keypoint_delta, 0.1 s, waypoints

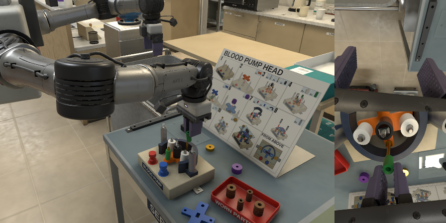R 70 435 684, 0 100 0, -53 0 85, 14. L -61 313 1097, 0 100 0, 38 0 -92, 94. Base. Camera 563, 0 48 88, 100 1 0

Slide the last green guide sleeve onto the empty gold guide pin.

R497478499494500513509500490 L499500501500500499500500499 B500500500
